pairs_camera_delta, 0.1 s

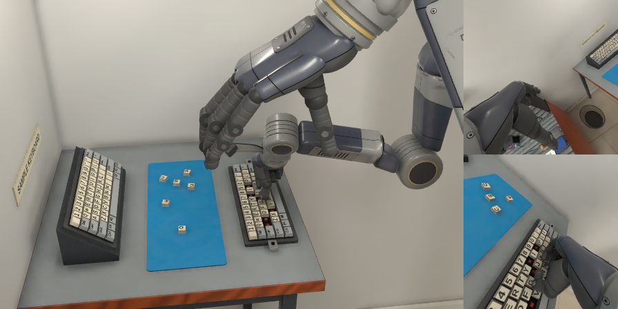R 70 91 1259, 0 88 47, -13 -46 88, 10, tips 17 29 107, 18 64 107, 6 44 74, -10 40 66, -22 39 59. L 40 -9 544, 0 85 52, 100 -1 1, 96, tips 15 12 123, 21 -106 124, 4 -106 125, -12 -107 122, -28 -104 102. Base. Camera 750, 0 -85 -52

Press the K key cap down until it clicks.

R: position x=-7 y=-12 z=-6 rotation rx=+2.0 ry=+0.1 rz=+0.3 grip=+1 thumb thumb_x=+1 thumb_y=-1 thumb_z=+0 index index_x=-1 index_y=+1 index_z=+3 middle middle_x=+0 middle_y=+0 middle_z=+0 ring ring_x=+0 ring_y=+0 ring_z=-1 little little_x=+0 little_y=+0 little_z=+0 | L: position x=-1 y=+0 z=+0 rotation rx=+0.0 ry=+0.0 rz=+0.0 | base forward=+0 left=+0 turn_left=+0.0
